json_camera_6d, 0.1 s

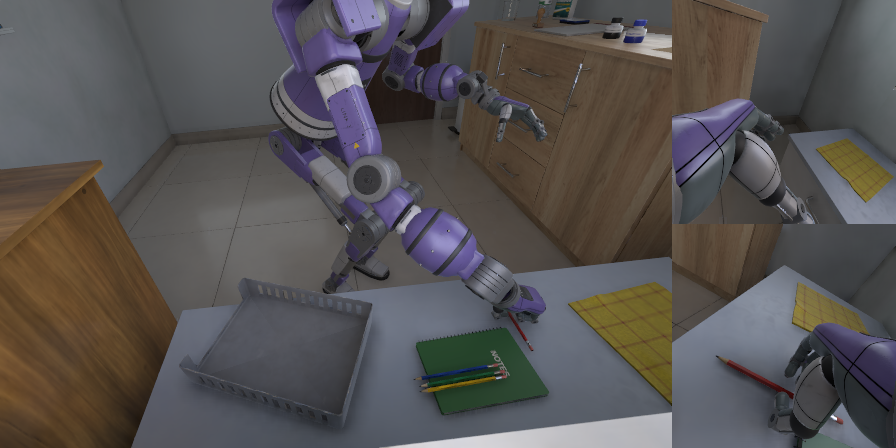R 411 216 759, 12 72 69, 99 -15 -2, 11, tips 17 28 107, 17 66 108, 6 43 75, -10 40 66. L 529 -252 930, 5 97 -24, -99 7 12, 96, tips 15 12 123, 21 -106 124, 4 -106 125, -13 -107 122. Camera 657, -7 -80 -59
{"right": {"position": [0.411, 0.216, 0.759], "rotation": [-0.092, -0.680, 0.727, 0.988, -0.153, -0.018], "gripper": 0.011, "thumb": [0.017, 0.028, 0.107], "index": [0.017, 0.066, 0.108], "middle": [0.006, 0.043, 0.075], "ring": [-0.010, 0.040, 0.066]}, "left": {"position": [0.529, -0.252, 0.930], "rotation": [-0.132, -0.229, -0.964, -0.990, 0.075, 0.118], "gripper": 0.096, "thumb": [0.015, 0.012, 0.123], "index": [0.021, -0.106, 0.124], "middle": [0.004, -0.106, 0.125], "ring": [-0.013, -0.107, 0.122]}}

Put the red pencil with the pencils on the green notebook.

{"right": {"position": [0.412, 0.220, 0.763], "rotation": [-0.092, -0.679, 0.728, 0.988, -0.153, -0.018], "gripper": 0.012, "thumb": [0.017, 0.028, 0.107], "index": [0.018, 0.066, 0.108], "middle": [0.006, 0.043, 0.075], "ring": [-0.010, 0.040, 0.066]}, "left": {"position": [0.529, -0.252, 0.930], "rotation": [-0.132, -0.229, -0.964, -0.990, 0.075, 0.118], "gripper": 0.096, "thumb": [0.015, 0.012, 0.123], "index": [0.021, -0.106, 0.124], "middle": [0.004, -0.106, 0.125], "ring": [-0.013, -0.107, 0.122]}}
